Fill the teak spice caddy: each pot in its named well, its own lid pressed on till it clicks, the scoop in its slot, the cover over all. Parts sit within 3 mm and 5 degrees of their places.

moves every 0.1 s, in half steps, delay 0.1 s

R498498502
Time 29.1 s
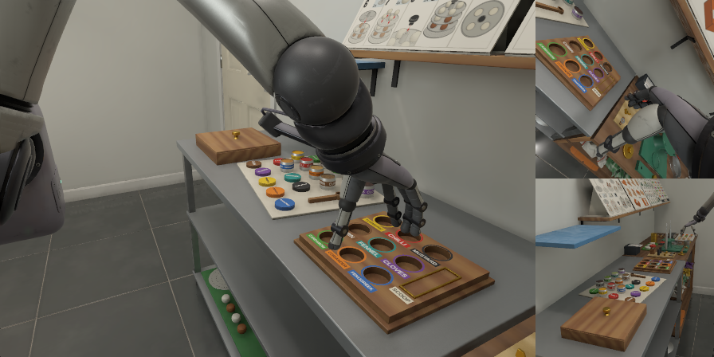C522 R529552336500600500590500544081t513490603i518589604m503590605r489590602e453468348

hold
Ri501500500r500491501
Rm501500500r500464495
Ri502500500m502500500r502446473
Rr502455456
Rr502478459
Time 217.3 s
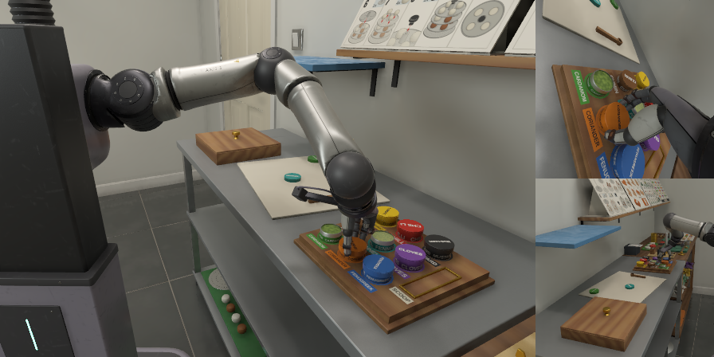C522 R541591389500600500557499582047t513510605i521569605m505569605r492536547e503515428

hold
Rt501508500i500496500m500497500
R498498500t499500500i501500500m500500501
Rt500499500i501501500m500502500
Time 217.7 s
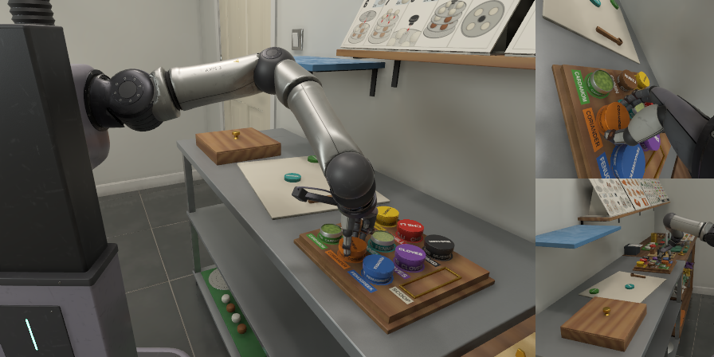C522 R541591389500600500557500582048t513509605i520570605m505569605r492536547e503515428

R498496500t500498500i500503500m500503500
R498482502t500497500i500504500m500504499
R496464508t500493500i500506500m500506500r500499502
R495454524498502500500t500494500r500498505e489462523
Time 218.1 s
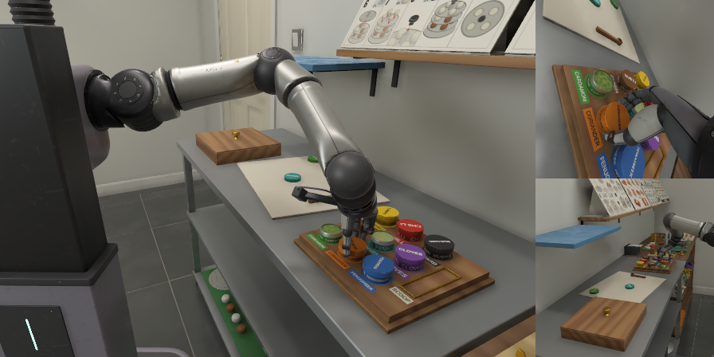C522 R541590388500600500557500582054t513507605i520573605m505573605r492536547e503514428

R490454545t500496500m500503500r500498506e484450535
R484466577500504500500t500499500i499501500r500498505e473434551
R479478605500504500500r500500504e463428566
R475490629500506500500r500500503
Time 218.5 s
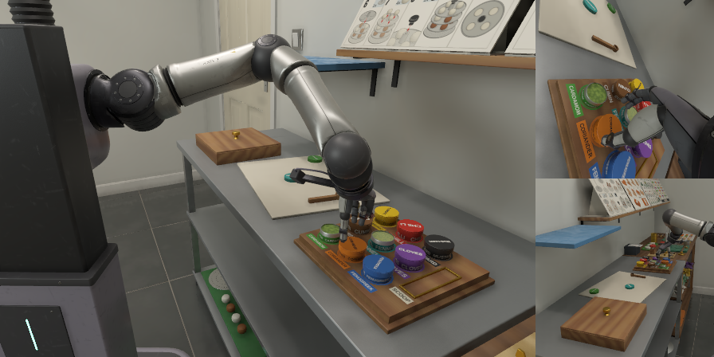C522 R540584396500600500558500581063t513502605i520577605m505576605r492534553e499505435

R471496644500506500500
R469502648500506502500
R470506650500506502500
R470510650500506502500
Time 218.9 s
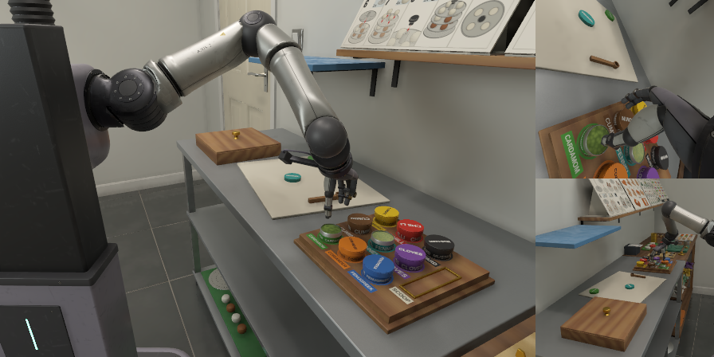C522 R536583418500600500561500579063t513502605i520577605m505577605r492534555e490495448

R468512650500506500500e435458563
R467512648500506500500
R467512648500506500500
R469512648500506500500
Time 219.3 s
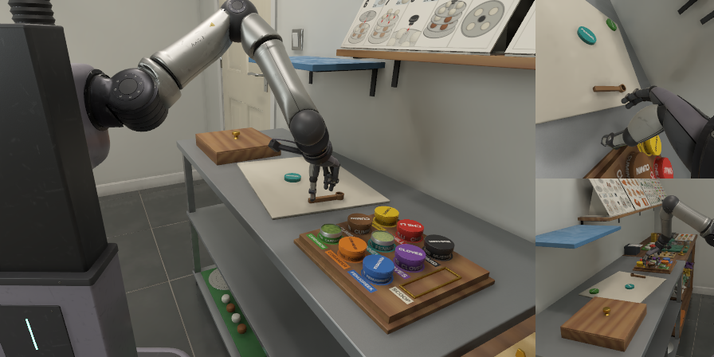C522 R531585441500600500564500577063t513502605i520577605m505577605r492534555e480489458

R469512648500508500500
R469512648500508500500
R469512648502508500500
R470512650502506500500
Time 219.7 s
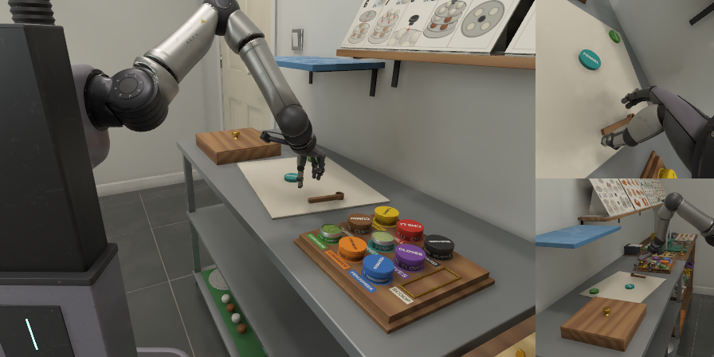C522 R527588464500600499567500574063t513502605i520577605m505577605r492534555e470487467

R469514646502506500500
R471516634500506500500
R476520617
R482528585500504500500
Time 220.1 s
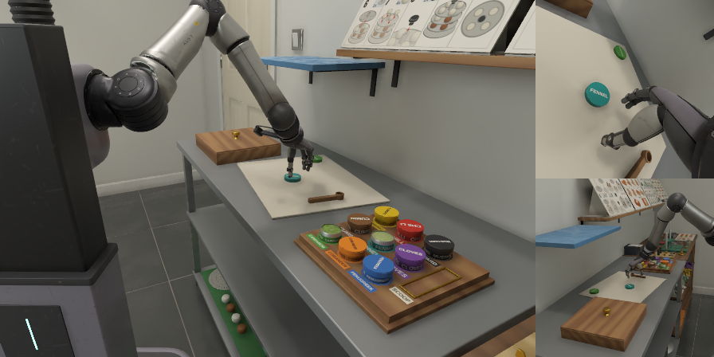C522 R523590487500600500569500572063t513502605i520577605m505577605r492534555e462488473

R489534555
R493528526
R497516512
hold
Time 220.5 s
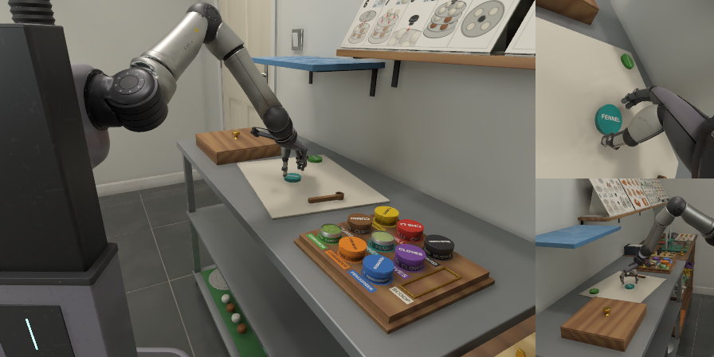C522 R521595496500600499570500571063t513502605i520577605m505577605r492534555e462492477

hold
hold
R498506498
R498514498
R498518498
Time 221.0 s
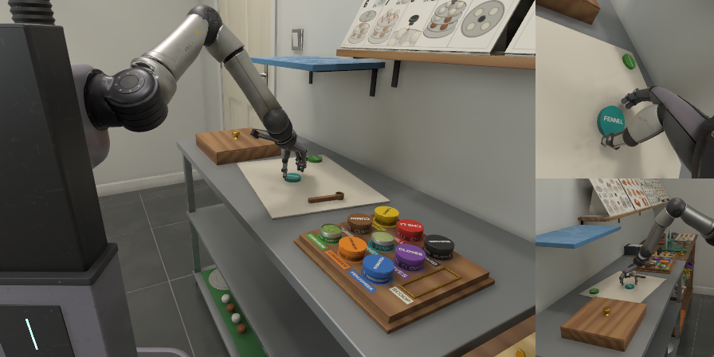C522 R521596496500600500570500571063t513502605i520577605m505577605r492534555e462493477

R498516500
R498510500
hold
hold
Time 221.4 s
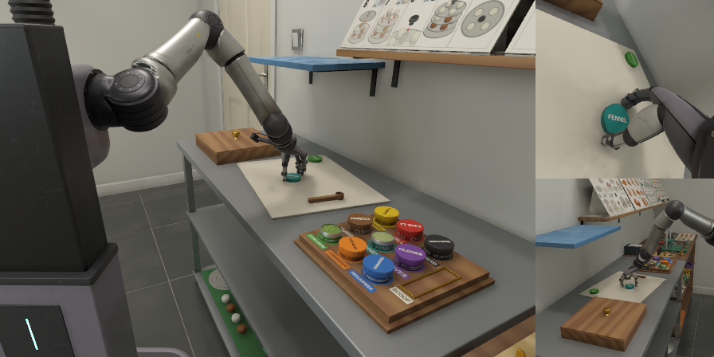C522 R521599496500600500570500571063t513502605i520577605m505577605r492534555e462495478

hold
Rt500503500i500495500m500496500
Rt500509500i500494500m500495500
Rm500495500
Rt500503500i500495500m500495500
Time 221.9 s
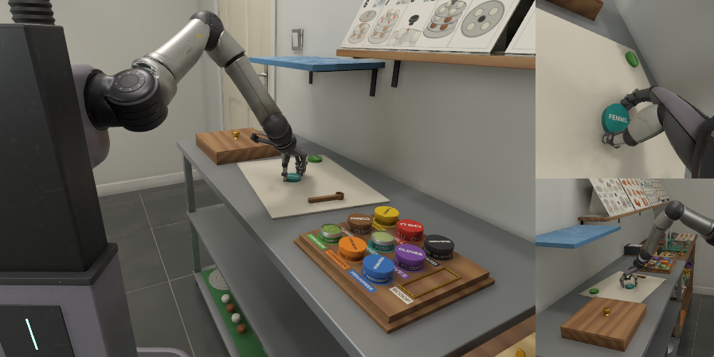C522 R521599496500600500570500571052t513508605i520572605m505572605r492534555e462496479

Rt500503500i500496500m500495500
Rt500505499m500497499
Rt501515498i500494500m500495499r500500498
Rt501522496i499491499m500492498
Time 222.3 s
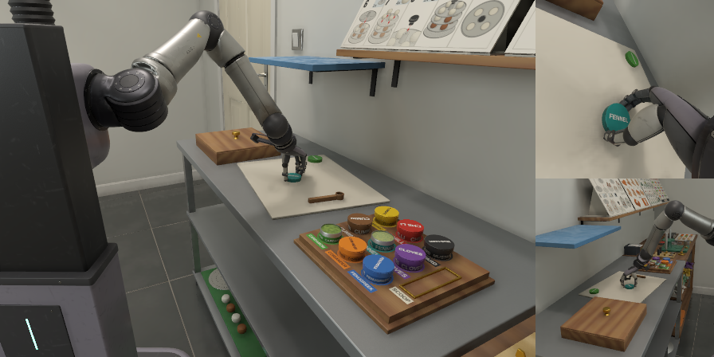C522 R521599496500600500570500571048t513510604i520569605m505570605r492534555e462495479

R500496498t501520497m500491498r500500497
R502482494500502500500t501522496i499487498m500487497
R505468484500504500500t501520497i499488499m500488498r500500498e495476486
R514458461500510500500t501519497i499489499m500489498r500500498
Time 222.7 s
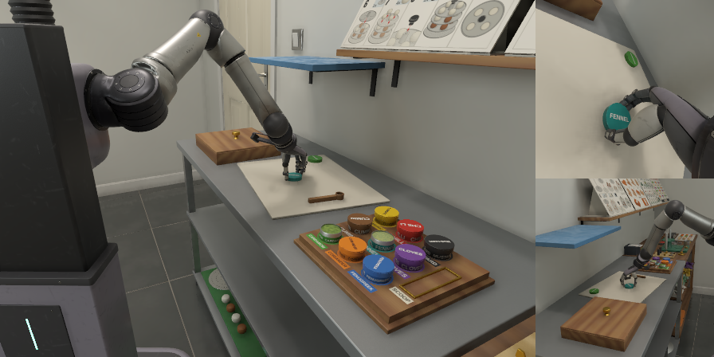C522 R522597496500600500571500571046t513510604i520568605m505569605r492534552e462494478

R523458435500518500500t501517498i499491500m500491499r500500498
R535464402500528500500t500514498i499493499m500493499r500500498
R544470378500534500500t500511499i500494500m500494500r500500498
R549474363500538500500t500510499i500495499r500501498
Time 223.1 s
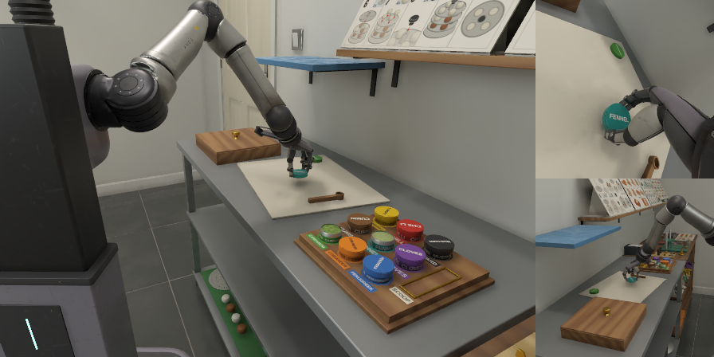C522 R526591483500600500579500561047t513510604i520568605m505570605r492534550e464489473

R551476357500540500500m500495499r500501498e540488462
R551476355500540500500m500494499
R551476355500540500500t501511499i499495500r500501499
R551476355500540500500
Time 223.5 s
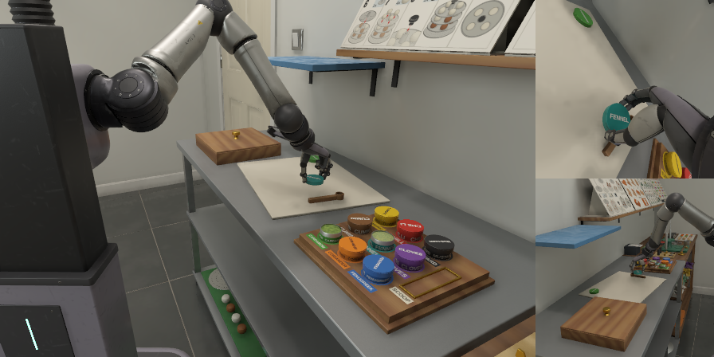C522 R535587461500600500590500543047t513510604i520569605m505570605r492535548e471487466

R553476355500540498500t501513499i499494500r500501499
R553476355498540498500t501514499i499493500m500493499
R553478355498540500500
R553482355498540500500t501515498
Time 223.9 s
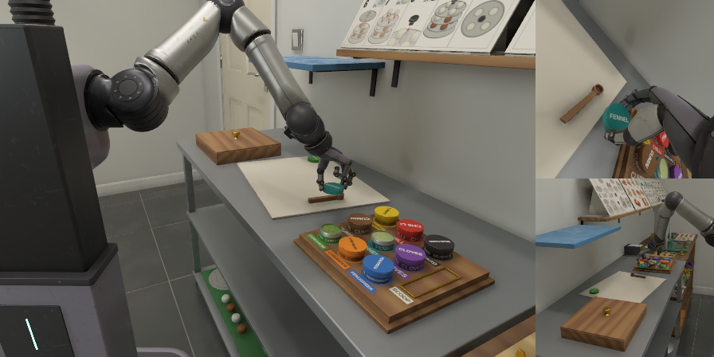C522 R544584438500600500597500523047t513510605i520569606m505570605r492536547e478486457

R553488355500540500500t501516498i499492499m500492498
R553492355500542500500
R551496357500540498500
R547504365498538498500
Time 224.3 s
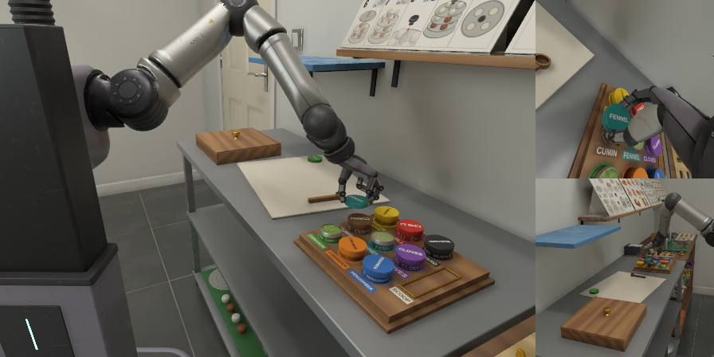C522 R552582415500600501600500500047t513510605i520568605m505569605r492536547e487489447

R542512382498534498500
R532524412498526500500
R519530443
R508526470500508500500
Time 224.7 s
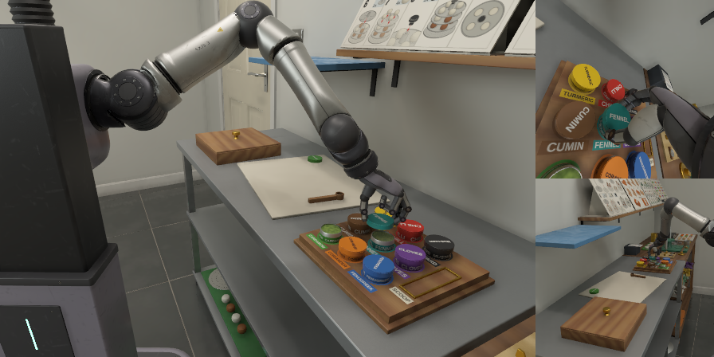C522 R558586399500600500599501485047t513510605i520568605m505569605r492536547e493495440

hold
hold
Rt501515498m500493499
hold
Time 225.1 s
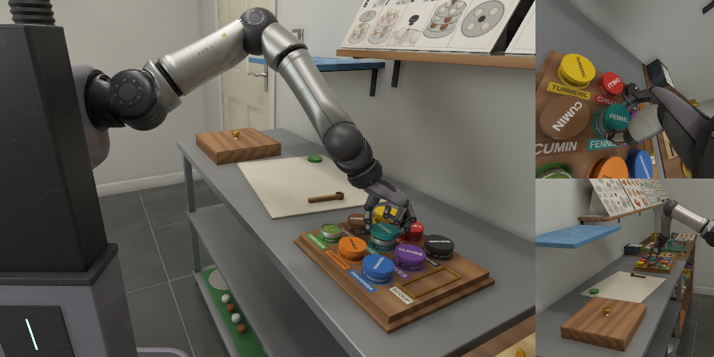C522 R559588397500600500599500483047t513510605i520568605m505569605r492536547e495497439

hold
R498500502
R496502504
R496504504
R496506502
R498510502
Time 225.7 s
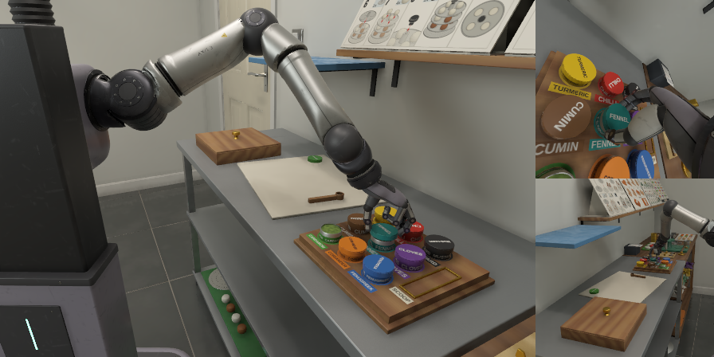C522 R558588398500600500599500483047t513510605i520568605m505569605r492536547e495497439

R498514500
R498514502
R498512500
hold
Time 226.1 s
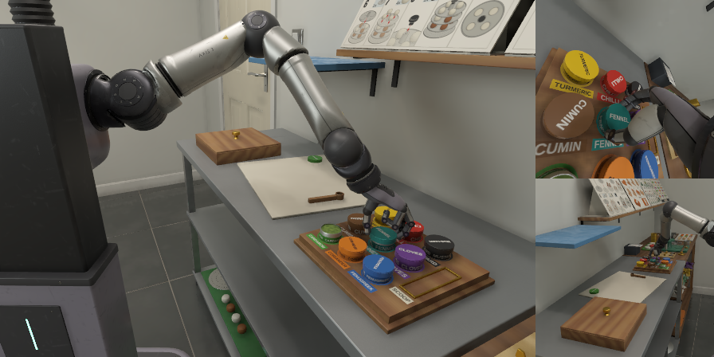C522 R558591398500600501599500483047t513510605i520568605m505569605r492536547e496498439

R498504500
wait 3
R498500502t500507500i500496500m500496500
R498498502t500501500i500500501m500499500
Rt500498500i500502500m500502500
R498496502t500498500i500503500m500503500
R498482502t500497500i500504500m500504500
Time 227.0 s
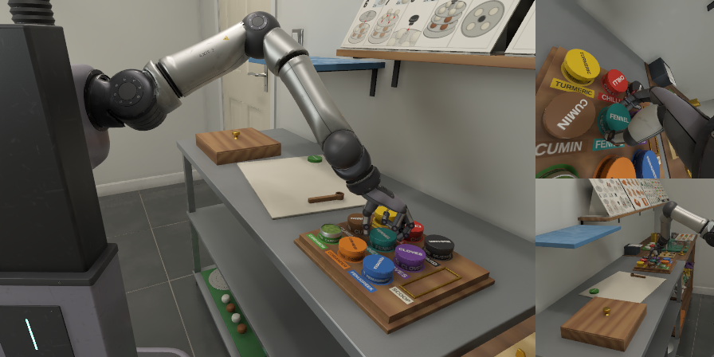C522 R558591398500600500599500483051t513508605i520570606m505571605r492536547e496499439

R498464506t500494500i500506500m500506500r500499502
R501454520498496500500m500504500r500499504
R502452542498492500500r500499504
R506464576500484500500r500499505
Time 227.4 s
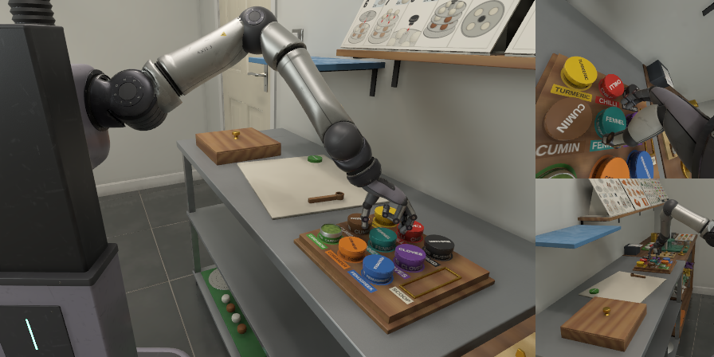C522 R559586400500600500599500485061t513502605i520576606m505576605r492535550e493495441

R507478606500478500500r500499505
R506490628500474500500
R505496642500470500500
R504498648500468500500r500500501
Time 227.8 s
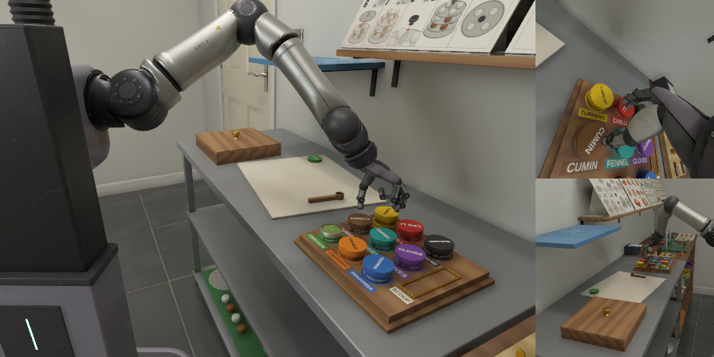C522 R560583418500600500600500498062t513502605i520576606m505576605r492534555e489491446

R502500652500468500500
R500502652500468500500
R498506652500468500500
R496508650502468500500
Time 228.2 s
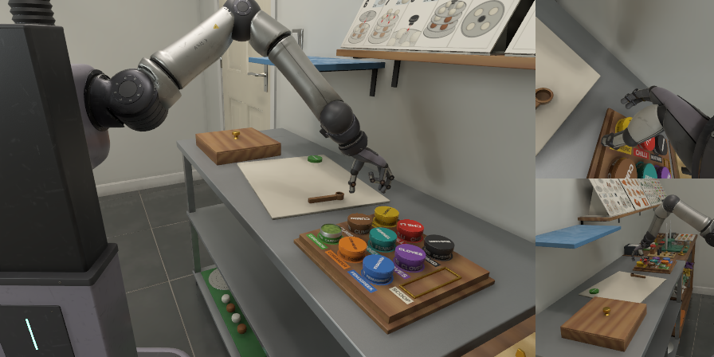C522 R561584442500600499599500515062t513502605i520576606m505576605r492534555e485490452

R492508651502468500500e489506527
R490508651502470500500e489510529
R486508651500470498500
R484508649500468498500
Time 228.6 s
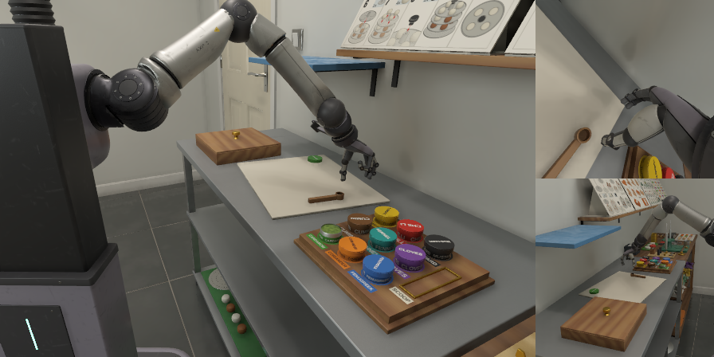C522 R560585465500600500595500531062t513502605i520576606m505576605r492534555e483491457

R482508649500468500500
R480510649500468500500
R476510649502468500500
R473510648502468500500
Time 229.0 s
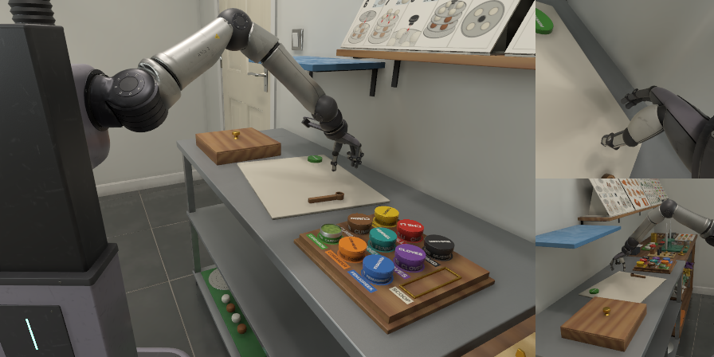C522 R557587489500600499588500548062t513502605i520576606m505576605r492534555e479497467

R471508648502468500500e477554555
R469510646500470500500e479560551
R465510646500470500500e476566549
R463510644500470500500
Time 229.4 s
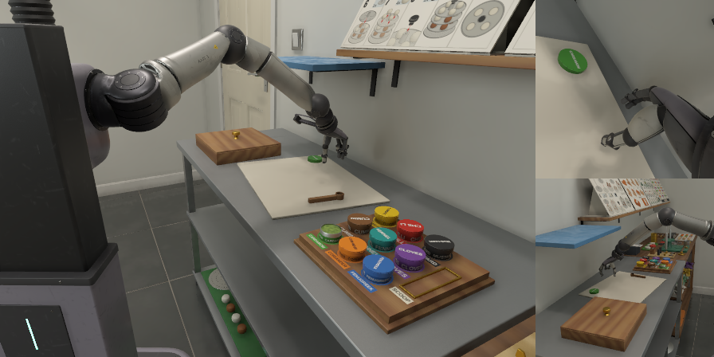C522 R553589512500600500579500562062t513502605i520576606m505576605r492534555e475506476

R461510642500468500500
R463514630500472500500
R466518612502474500500
R472528582502482500500
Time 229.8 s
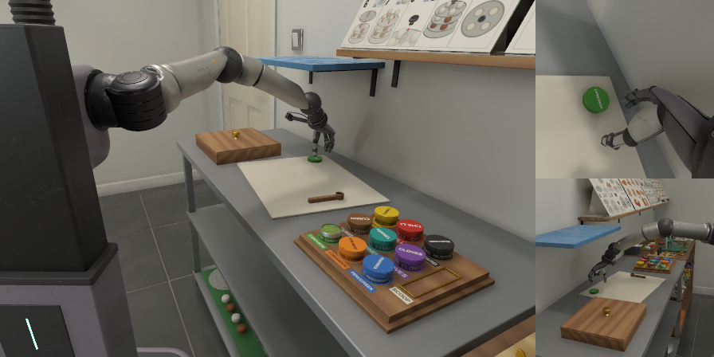C522 R547591534500600499568500573062t513502605i520576606m505576605r492534555e473519481

R481532551502488500500
R489526525
R495514510
hold
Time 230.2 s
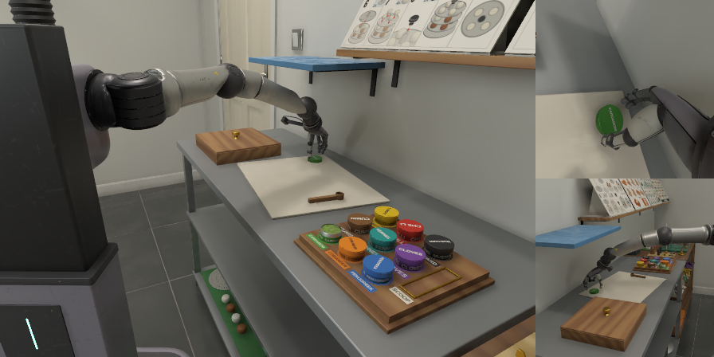C522 R545595540500600500564500577062t513502605i520576606m505576605r492534555e474526481

hold
R498498498
hold
R498500498
R498504498
R498512498
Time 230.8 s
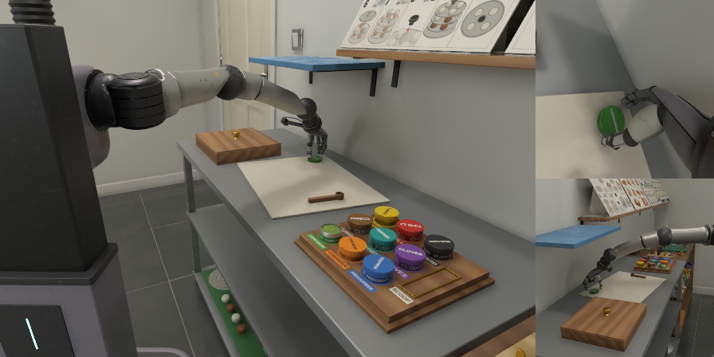C522 R545596541500600500564500577062t513502605i520576606m505576605r492534555e474527481

R498516498
R498516498
hold
hold
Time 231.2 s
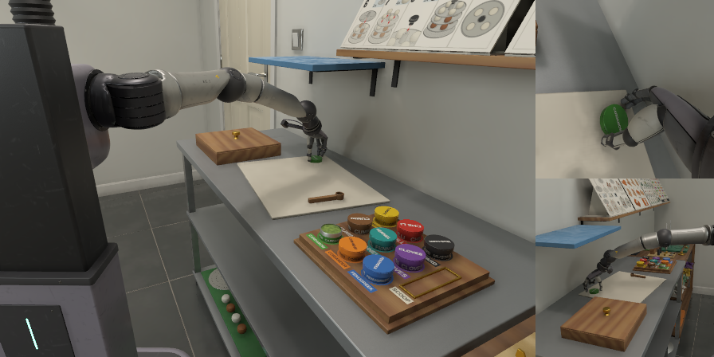C522 R545598541500600500564500577062t513502605i520576606m505576605r492534555e474529481

hold
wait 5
Rt500508500i500496500m500495500
Rt500509500
Rt500504500m500495500
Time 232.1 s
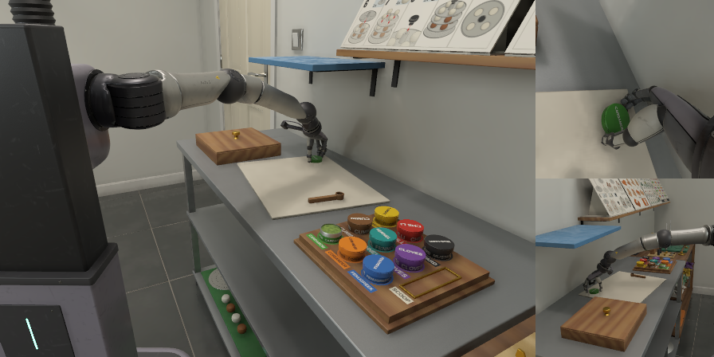C522 R545599541500600500564500577054t513507605i520573606m505573605r492534555e474529481

Rt500503500i500496500m500495500
Rt500503500
Rt500499500i500496500m500499500
Rt500504500i500499500m500498500
Rt500513499i499496500m500494499r500500498
Rt501522497i499493499m500490498
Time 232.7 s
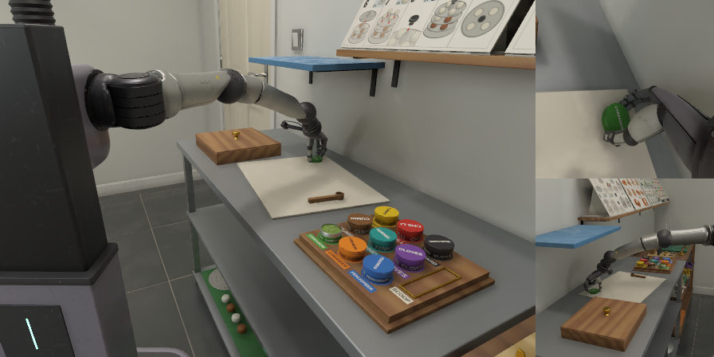C522 R545599541500600500564500577050t513508605i520570606m505570606r492534555e474529481

Rt501521496i499491499m500489497r500500497
R498488494t501522496i499489499m500487497
R497474488m500486497r500500498
R497462474t501520497m500488498r500500498
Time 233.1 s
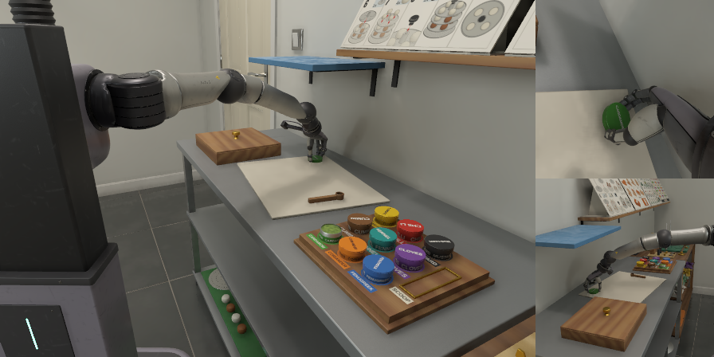C522 R545598540500600500564500577046t513510605i520569605m505570605r492534552e474528481

R495458450t501518497i499491499m500489498r500500498
R492464420t500515498i500493499m500491498r500500498e499396482
R490472388t500513498i500494499m500492498r500500498
R485480367t500512499i500495500m500493499r500501498
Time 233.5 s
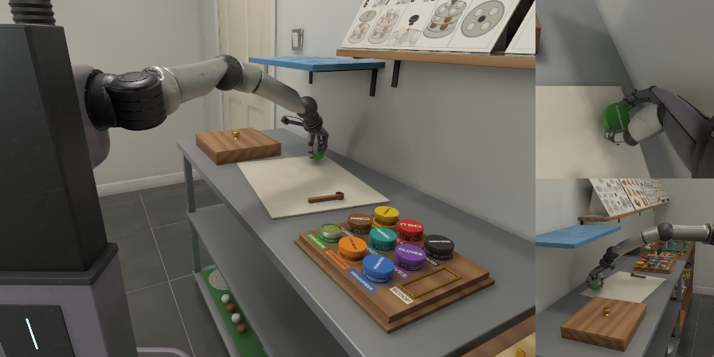C522 R545592532501600500564499577047t513510605i520569605m505569605r492534550e473513480

R483484357t500511499i499496500
R481486353t500512499r500501499
R478488351t500515498i499494499m500492498r500501499e546410389
R478490351t501517498i499493499m500491498
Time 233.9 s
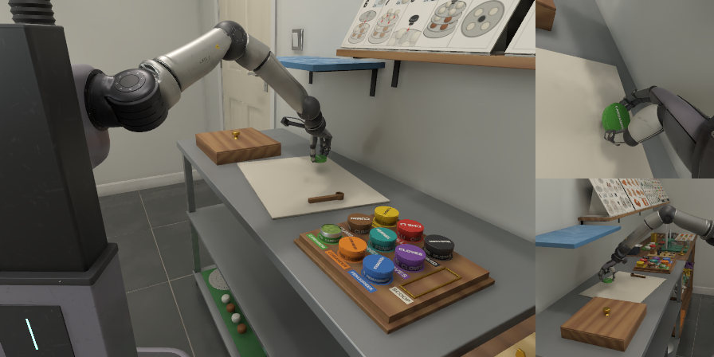C522 R543590510501600501564499576047t513509605i520569605m505569605r492535548e479496466

R478490351r500501499
R480490351
R482488351t501516498e497462448
R482488351e490472470
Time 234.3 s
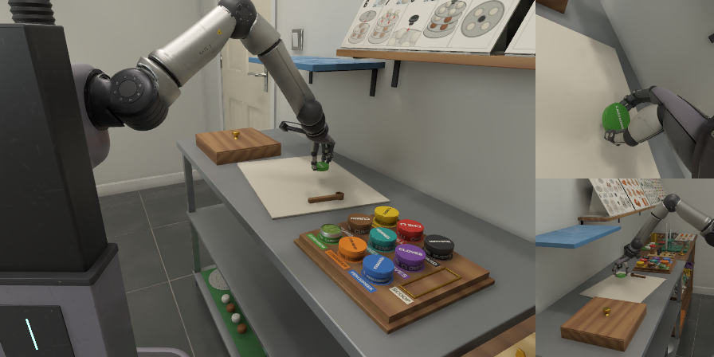C522 R541588487500600500564500577047t513509605i520568605m505569605r492536547e483486452

R484486353e488482491
R484486353e492490498
R486484352
R486486352e510504492
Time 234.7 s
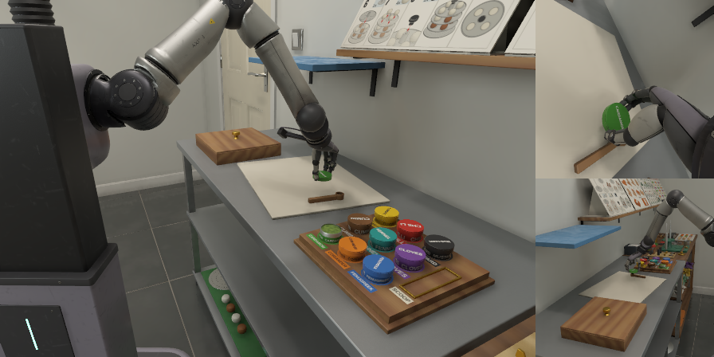C522 R538586463500600500564500577047t513509605i520568605m505569605r492536547e481484450

R486486352e518512491
R484486353
R484484353
R484486353e537528470
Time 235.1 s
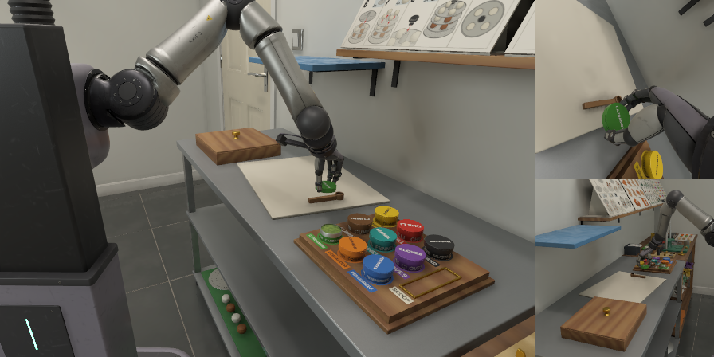C522 R537584440500600500564500577047t513509605i520568605m505569605r492536547e484485447

R484488353e543542472
R487494358
R487502370
R489514392
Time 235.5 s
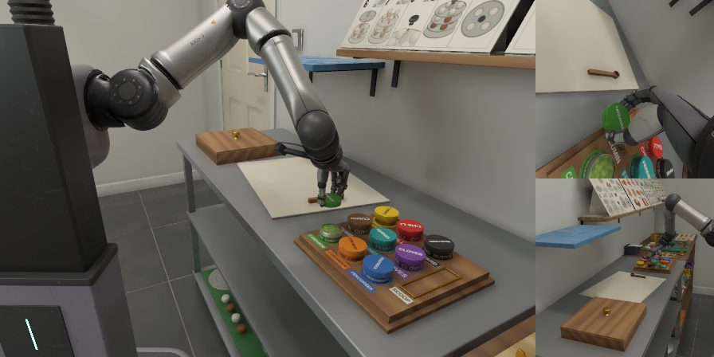C522 R535583417500600500564500577047t513509605i520568605m505569605r492536547e491492442

R490528424
R494530454e529540477
hold
hold
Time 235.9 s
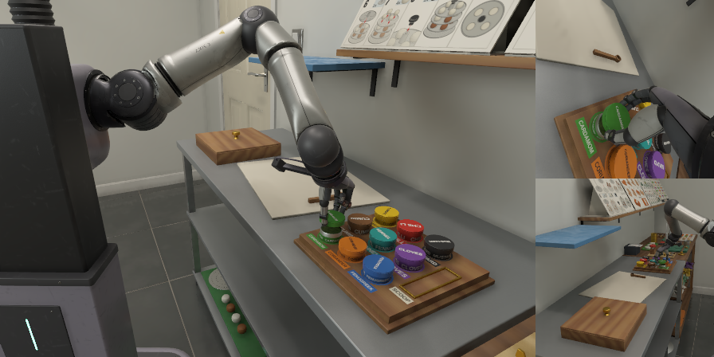C522 R534587405500600500564500577047t513509605i520568605m505569605r492536547e496498437

hold
hold
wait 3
R498498504
hold
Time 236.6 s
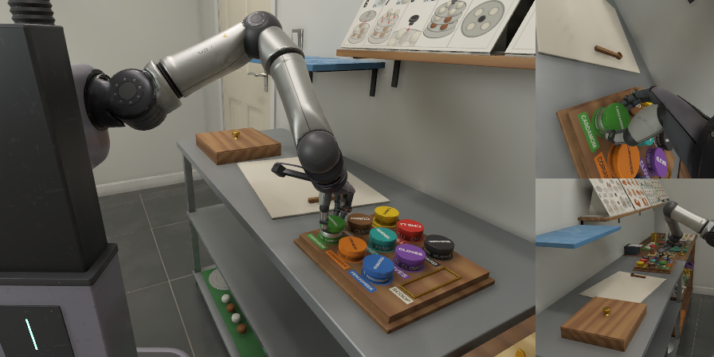C522 R534587404500600500564500577047t513509605i520568605m505569605r492536547e496499437

hold
R498500502
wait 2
R496500500
R496502500
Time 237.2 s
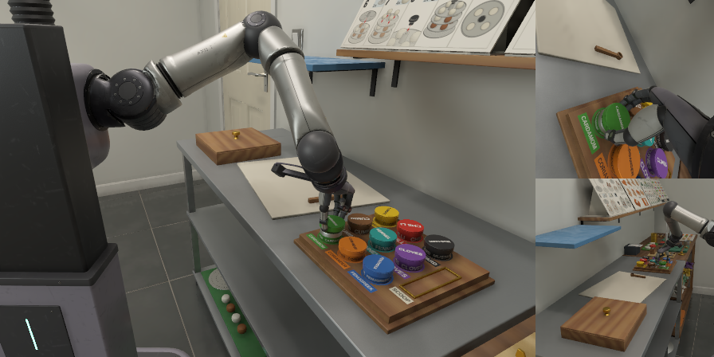C522 R534588405500600500564500577047t513509605i520568605m505569605r492536547e496498437

R496512500
R496518500
R498520502
R498516502
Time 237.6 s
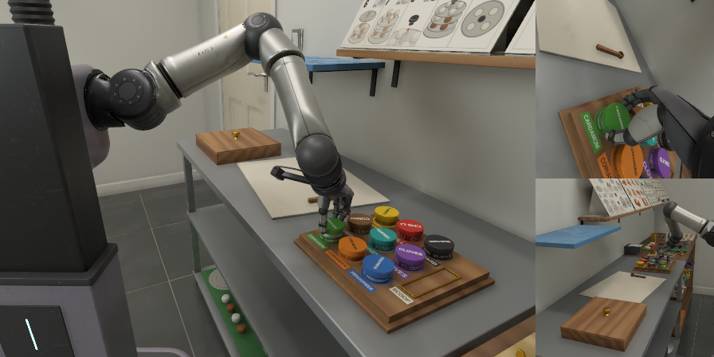C522 R533590405500600500564500577047t513509605i520568605m505569605r492536547e497500437

R498510502
hold
hold
hold
Rt500508500i500497500m500496500
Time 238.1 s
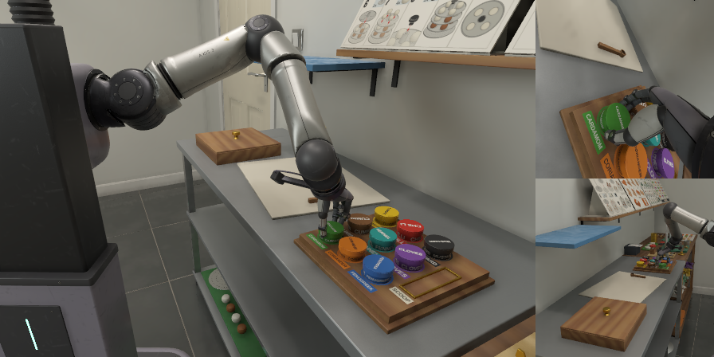C522 R533591405500600500564500577050t513508605i520570606m505570605r492536547e497500436

R498498500t500501500i500500501m500499500
Rt500498500i500502500m500502500
R498496500t500497500i500503500m500503500
R498490500t500496500i500504500m500504500
R498482500t500495500i500505500m500505500r500499502
R498476502r500499504
R498476502t500498500m500502500r500499504
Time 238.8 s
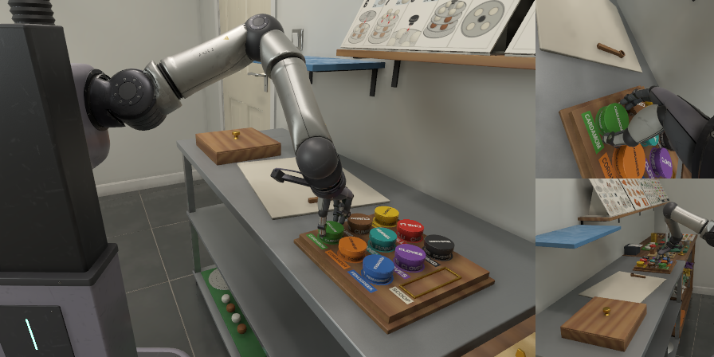C522 R533589405500600500564500577059t513503605i520575605m505575605r492535549e497499437

R498482502r500499505
Rr500499504
Rr500499504
hold
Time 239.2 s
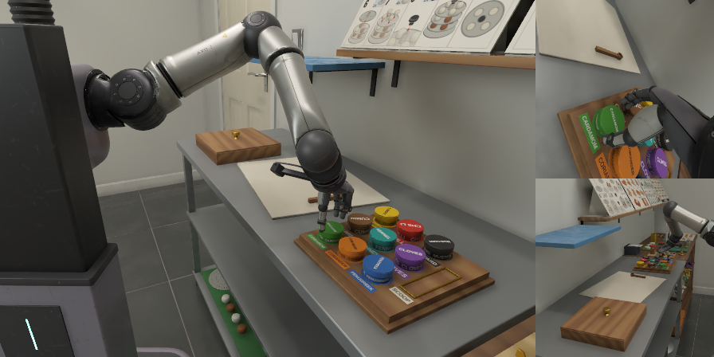C522 R533587405500600500564500577061t513503605i520575605m505576605r492534555e496498438

hold
R498496500500506500500t500508500i500492500m500492500
R498496500500512500500t500511500i500488500m500488500
R498496500500522500500t500511500i500488500m500488500
R498498502500530500500t500510500i500489500m500488500
